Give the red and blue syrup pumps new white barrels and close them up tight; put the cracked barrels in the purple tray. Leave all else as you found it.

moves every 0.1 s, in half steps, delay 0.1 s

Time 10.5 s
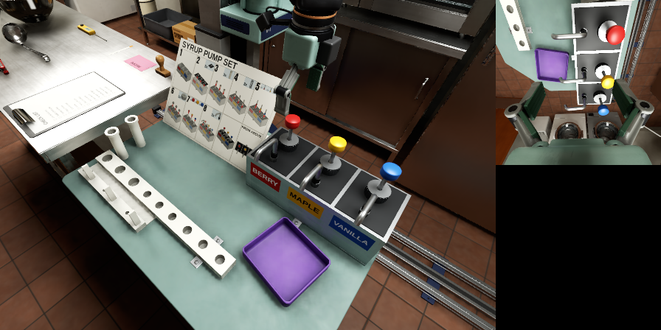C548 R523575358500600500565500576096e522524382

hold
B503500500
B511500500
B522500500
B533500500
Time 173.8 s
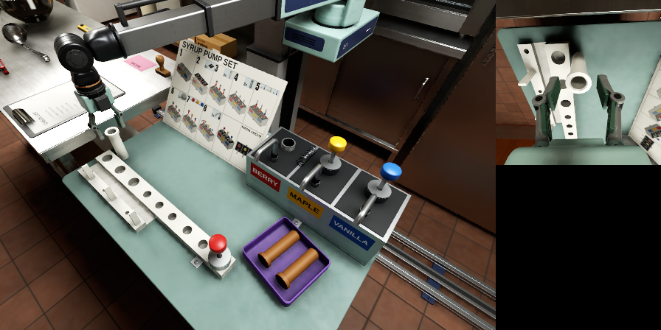C548 R399631399500600500565500576037e420572413

hold
hold
R500500500500500500494
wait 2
R500482500
R502464499
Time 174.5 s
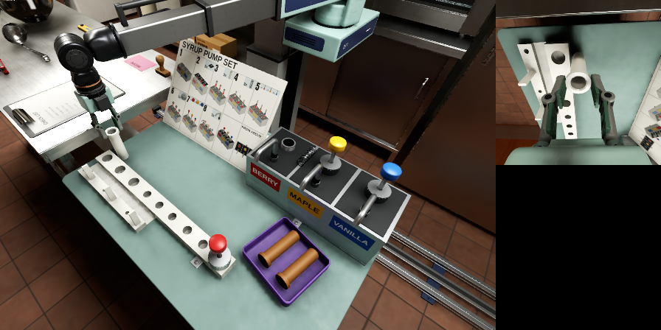C548 R399630399500600500565500576037e420572413

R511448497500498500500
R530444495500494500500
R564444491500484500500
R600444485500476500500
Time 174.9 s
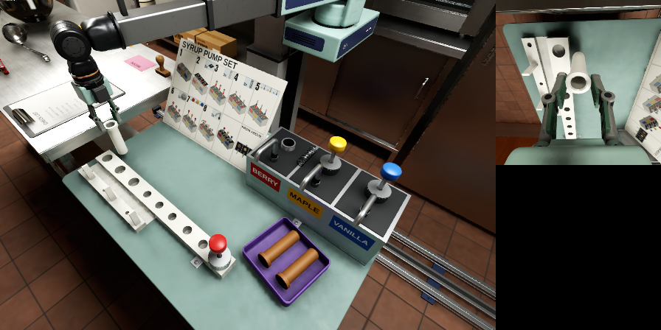C548 R403621399500600500562500578037e424564413

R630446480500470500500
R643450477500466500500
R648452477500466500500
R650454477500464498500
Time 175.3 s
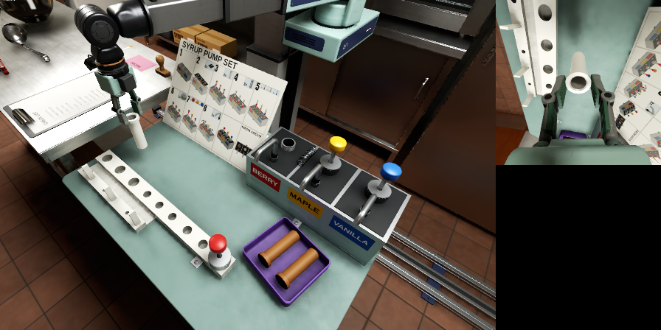C548 R426612395499600500547500588037e445556411

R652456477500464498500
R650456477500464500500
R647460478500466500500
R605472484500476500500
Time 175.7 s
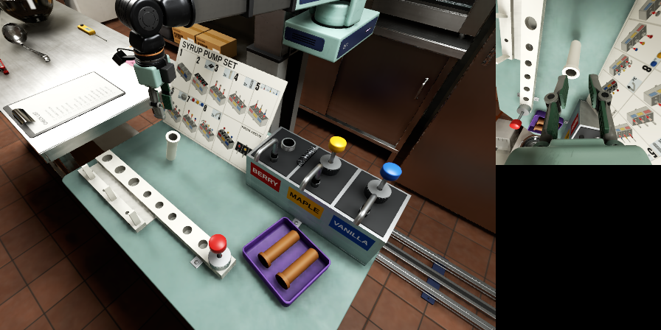C548 R451605392499600500527500596031e469550410

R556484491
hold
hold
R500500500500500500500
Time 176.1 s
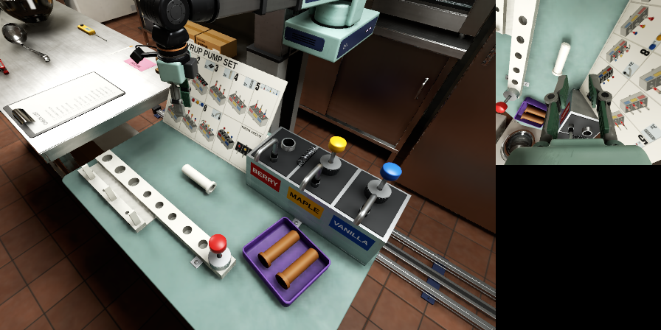C548 R458603391499600500522500598031e476548409

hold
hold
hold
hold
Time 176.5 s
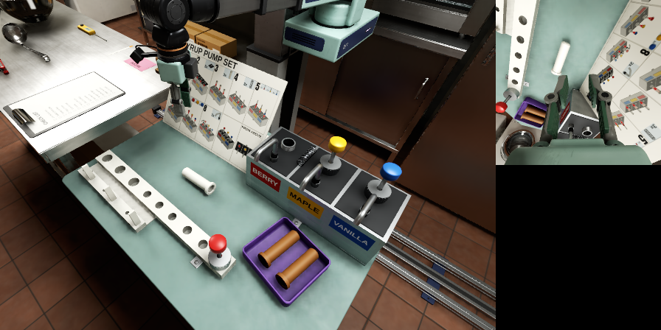C548 R458603391499600500522500598031e476548409

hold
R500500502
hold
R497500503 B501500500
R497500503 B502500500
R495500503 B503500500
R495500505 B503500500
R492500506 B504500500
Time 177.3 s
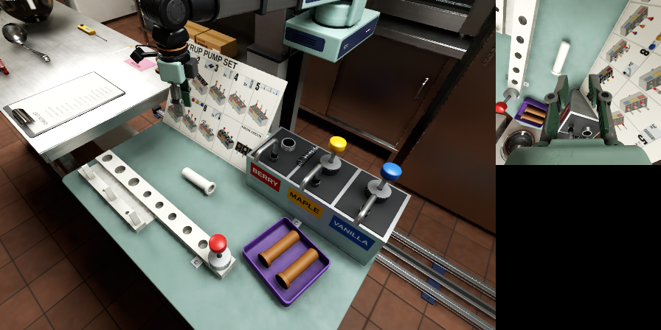C548 R458603391499600500522500598031e476548409

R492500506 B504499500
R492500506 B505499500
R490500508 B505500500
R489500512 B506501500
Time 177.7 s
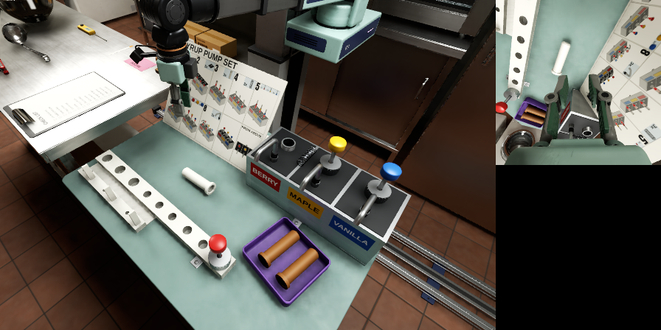C548 R458603391499600500522500598031e476548409

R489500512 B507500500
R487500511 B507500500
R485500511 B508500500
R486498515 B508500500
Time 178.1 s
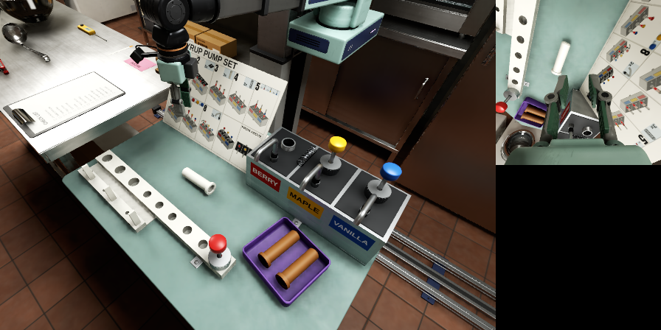C548 R458603391499600500522500598031e476548408

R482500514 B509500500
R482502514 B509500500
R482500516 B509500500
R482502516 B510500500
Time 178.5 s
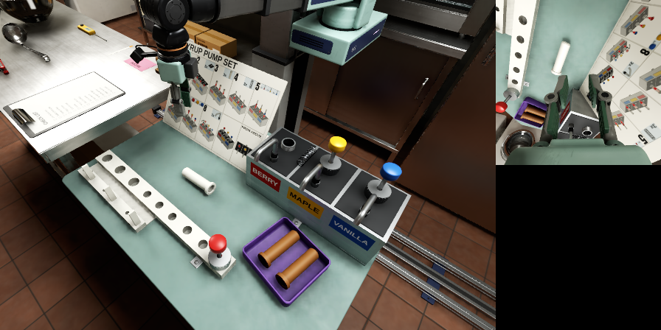C548 R458603391499600500522500598031e477548408

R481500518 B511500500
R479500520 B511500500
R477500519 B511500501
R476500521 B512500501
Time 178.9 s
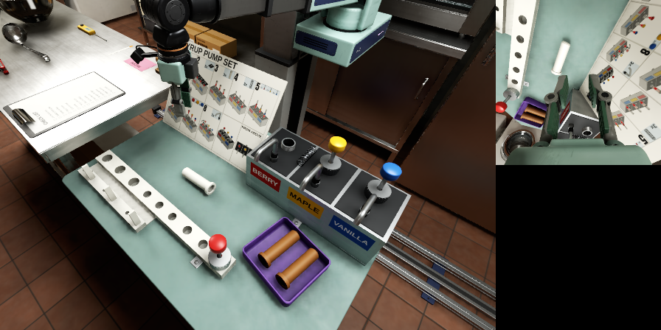C548 R458603391499600500522500598031e477548408

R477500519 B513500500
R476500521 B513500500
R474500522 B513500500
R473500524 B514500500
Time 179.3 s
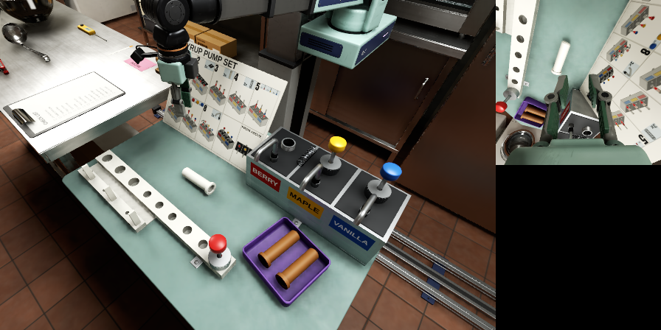C548 R458603391499600500522500598031e478548407

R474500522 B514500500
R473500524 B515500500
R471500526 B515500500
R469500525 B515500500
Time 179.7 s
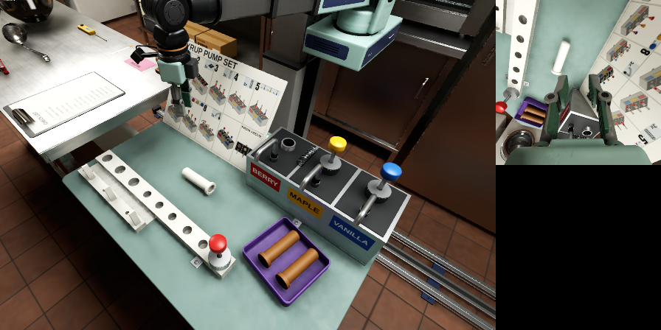C548 R458603391499600500522500598031e478548407

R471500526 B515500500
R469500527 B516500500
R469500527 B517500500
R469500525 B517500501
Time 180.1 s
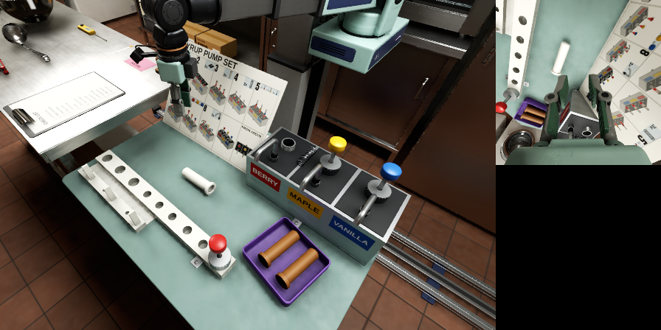C548 R458603391499600500522500598031e479548406

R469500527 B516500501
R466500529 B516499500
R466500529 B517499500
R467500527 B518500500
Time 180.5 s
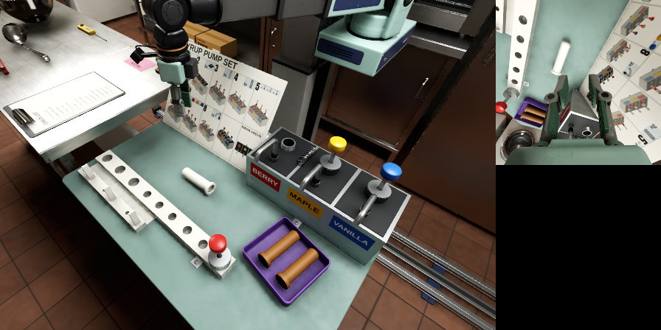C548 R458603391499600500522500598031e479548405

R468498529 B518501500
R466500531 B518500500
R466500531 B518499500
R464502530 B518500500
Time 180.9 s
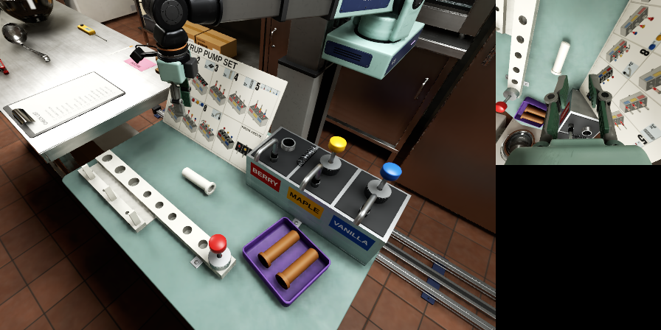C548 R458603391499600500521500598031e479548404

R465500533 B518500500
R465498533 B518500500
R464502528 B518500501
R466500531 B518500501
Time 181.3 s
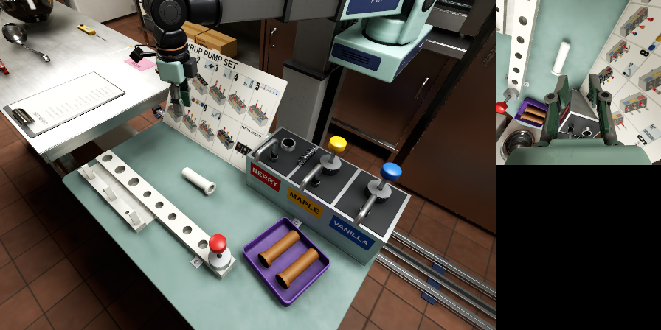C548 R458603391499600500521500598031e480548404

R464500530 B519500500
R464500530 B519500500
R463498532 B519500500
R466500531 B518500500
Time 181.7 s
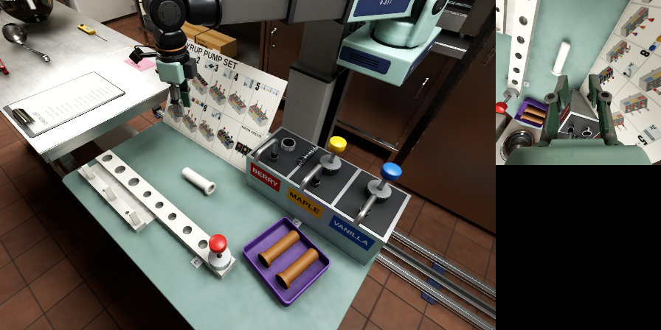C548 R458603391499600500521500598031e480548403

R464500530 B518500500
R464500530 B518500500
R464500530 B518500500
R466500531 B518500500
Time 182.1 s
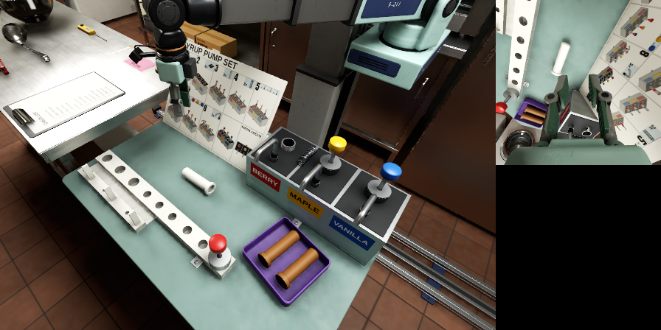C548 R458603391499600500521500598031e480548402

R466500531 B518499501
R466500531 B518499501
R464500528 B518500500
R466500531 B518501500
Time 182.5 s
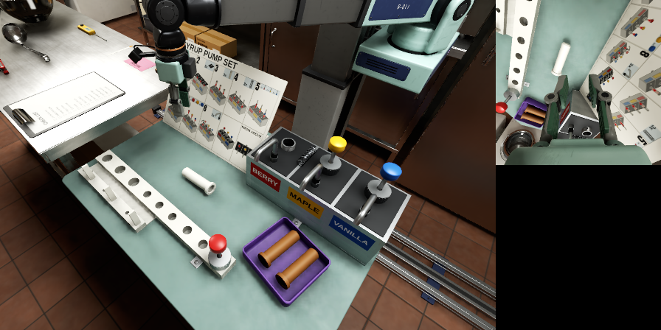C548 R457603391499600500521500598031e481548401

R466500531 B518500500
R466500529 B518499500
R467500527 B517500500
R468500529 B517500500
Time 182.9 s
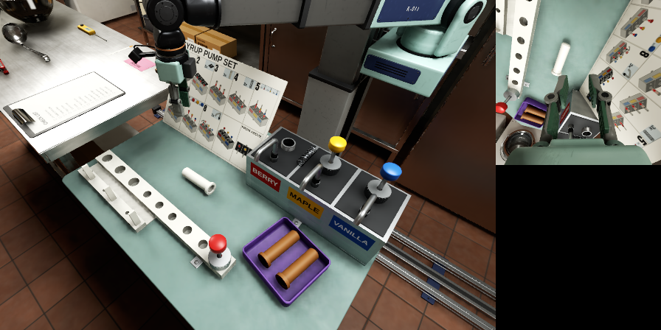C548 R457603391499600500521500598031e481548400

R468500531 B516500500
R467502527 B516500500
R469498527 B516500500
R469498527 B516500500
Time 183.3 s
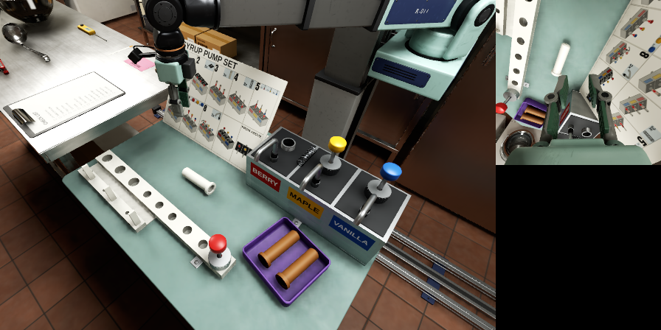C548 R457603391499600500521500598031e481548400

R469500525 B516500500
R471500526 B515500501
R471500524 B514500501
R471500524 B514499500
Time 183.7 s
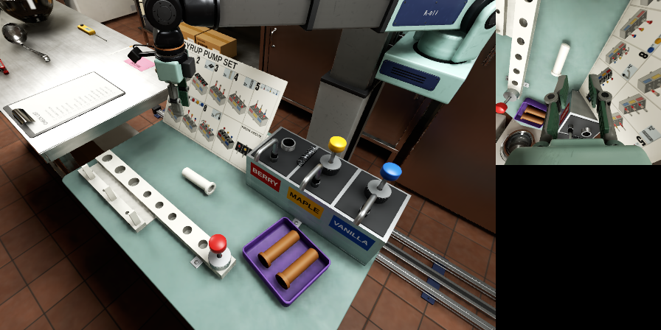C548 R457603391499600500521500598031e481548399

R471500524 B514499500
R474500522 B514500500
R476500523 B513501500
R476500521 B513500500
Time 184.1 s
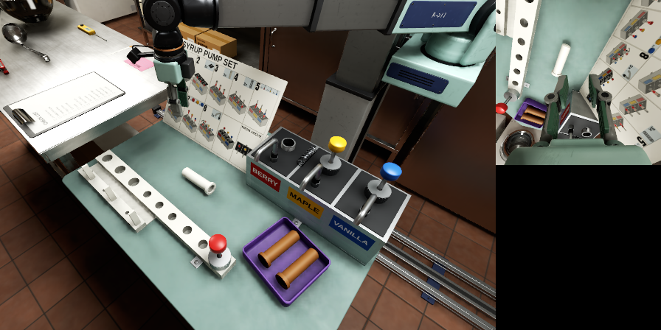C548 R457603391499600500521500598031e481548399

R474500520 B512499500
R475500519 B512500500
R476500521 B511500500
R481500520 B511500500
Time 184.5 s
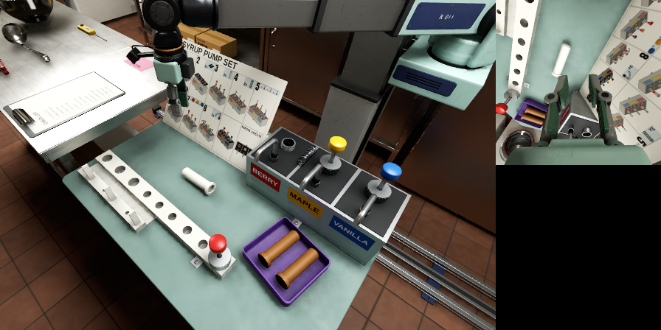C548 R456603392499600500521500598031e481548398

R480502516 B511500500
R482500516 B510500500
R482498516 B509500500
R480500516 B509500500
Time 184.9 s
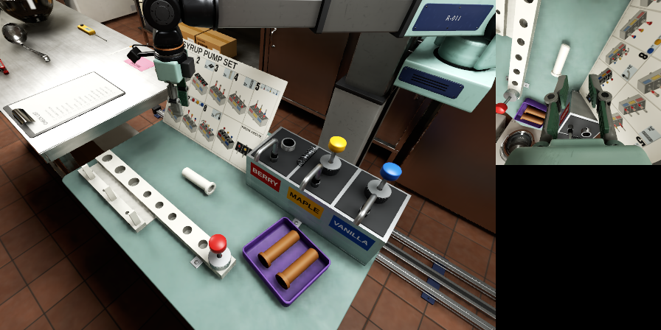C548 R456603391499600500521500598031e481548398

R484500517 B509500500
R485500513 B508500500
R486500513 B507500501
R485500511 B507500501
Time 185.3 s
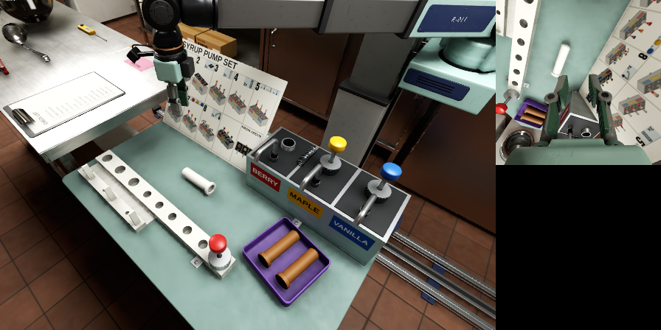C548 R456603392499600500521500598031e481548398

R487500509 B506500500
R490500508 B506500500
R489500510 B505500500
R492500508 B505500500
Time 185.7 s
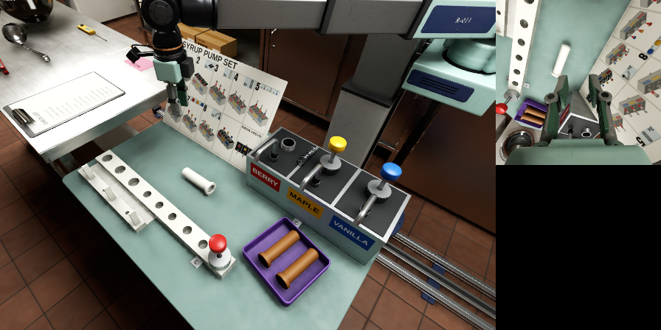C548 R456603391499600500521500598031e481548397

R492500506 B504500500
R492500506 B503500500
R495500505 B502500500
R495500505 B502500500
